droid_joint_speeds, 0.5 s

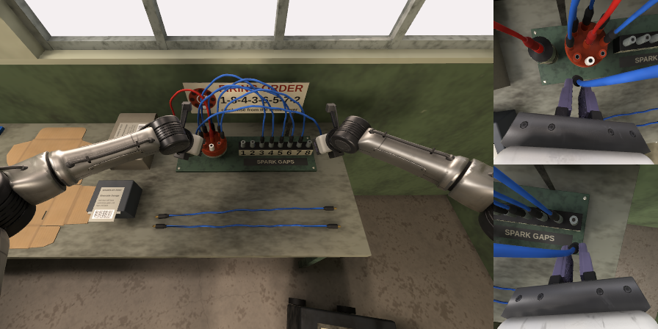R joints 80 42 -99 84 65 -51 34, 664 -254 133, 47 9 -88, 29 -95 6, 14. L joints 81 37 -96 92 60 -60 47, 638 167 162, 46 -10 -88, -29 -96 -4, 14. Torso joints 392. Base. Head 0 58. Camera 229 0 707, 53 0 -85, 0 -100 0

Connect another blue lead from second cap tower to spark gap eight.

[-0.09, -0.25, 0.08, -0.50, 0.19, 0.10, -0.25, 1.00, -0.08, -0.18, 0.05, -0.39, 0.08, 0.12, -0.13, 1.00, 0.001, 0.000, 0.000, 0.000, 0.00, 0.00]
